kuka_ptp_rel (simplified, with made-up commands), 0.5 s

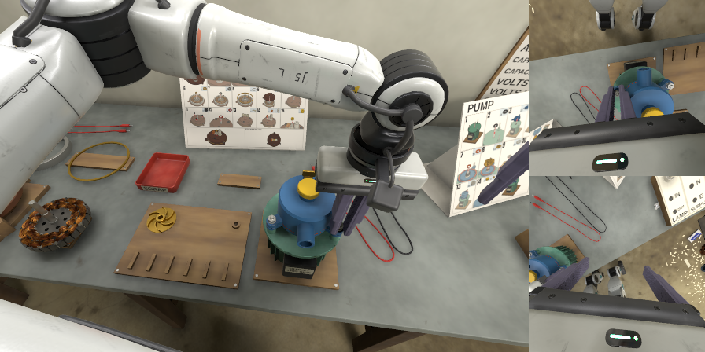R joints 107 62 -81 114 -72 108 -94, 380 -280 308, 0 0 -100, -50 -86 0, 128. L joints 103 4 -100 92 -77 81 -85, 393 -55 184, 0 0 -100, -15 99 0, 12. Torso joints 372. Base. Head 15 48. Camera 146 21 560, 65 17 -74, 26 -97 0

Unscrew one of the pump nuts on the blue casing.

R: PTP_REL {A1 -0.05, A2 0.06, A3 -0.02, A4 0.05, A5 -0.05, A6 -0.06, A7 -0.03}
L: PTP_REL {A1 3.28, A2 -2.29, A3 -3.88, A4 -2.52, A5 4.10, A6 -3.08, A7 51.17}
L: GRIP(0.0)
